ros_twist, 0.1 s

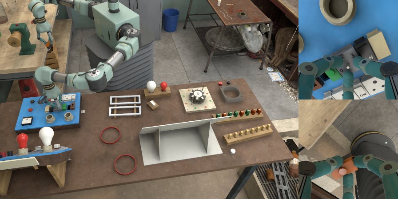R 385 -296 1000, 0 0 -100, -97 26 0, 22, tips 0 -18 146, 15 9 146, -18 10 146. L 556 158 877, 1 0 -100, 87 -50 0, 19, tips 0 17 146, 15 -9 146, -15 -9 146. Base. Camera 701 1197 1903, -42 -53 -73, -79 62 1

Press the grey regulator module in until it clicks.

right_twist: {linear: {x: 0.000, y: 0.000, z: 0.000}, angular: {x: 0.00, y: 0.00, z: 0.00}}
right_gripper: {position: 0.007}
right_thumb: {thumb_x: 0.000, thumb_y: 0.000, thumb_z: 0.000}
right_index: {index_x: 0.000, index_y: 0.000, index_z: 0.000}
right_middle: {middle_x: 0.000, middle_y: 0.000, middle_z: 0.000}
left_twist: {linear: {x: -0.001, y: -0.002, z: -0.032}, angular: {x: 0.00, y: 0.00, z: 0.00}}
left_gripper: {position: 0.020}
left_thumb: {thumb_x: 0.000, thumb_y: 0.000, thumb_z: 0.000}
left_index: {index_x: 0.000, index_y: 0.000, index_z: 0.000}
left_middle: {middle_x: 0.000, middle_y: 0.000, middle_z: 0.000}
cmd_vel: {linear: {x: 0.000, y: 0.000}, angular: {z: 0.00}}
